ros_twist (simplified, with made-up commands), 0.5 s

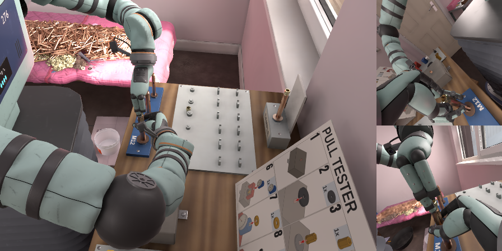R 323 63 80, -76 46 -45, 52 85 0, 3, tips 13 28 105, 13 51 105, 5 37 62. L 330 58 132, 1 0 -100, 5 100 0, 12, tips 13 -22 104, 13 -57 105, 6 -37 62. Base. Camera 387 -512 668, 9 68 -72, 100 -8 4

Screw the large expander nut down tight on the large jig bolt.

right_twist: {linear: {x: 0.000, y: 0.000, z: 0.000}, angular: {x: 0.00, y: 0.00, z: 0.00}}
right_gripper: {position: 0.004}
right_thumb: {thumb_x: 0.000, thumb_y: 0.000, thumb_z: 0.000}
right_index: {index_x: 0.000, index_y: 0.000, index_z: 0.000}
right_middle: {middle_x: 0.000, middle_y: 0.000, middle_z: 0.000}
left_twist: {linear: {x: -0.002, y: -0.001, z: -0.003}, angular: {x: 0.00, y: 0.00, z: 0.00}}
left_gripper: {position: 0.012}
left_thumb: {thumb_x: 0.000, thumb_y: 0.000, thumb_z: 0.000}
left_index: {index_x: 0.000, index_y: 0.000, index_z: 0.000}
left_middle: {middle_x: 0.000, middle_y: 0.000, middle_z: 0.000}
cmd_vel: {linear: {x: 0.000, y: 0.000}, angular: {z: 0.000}}
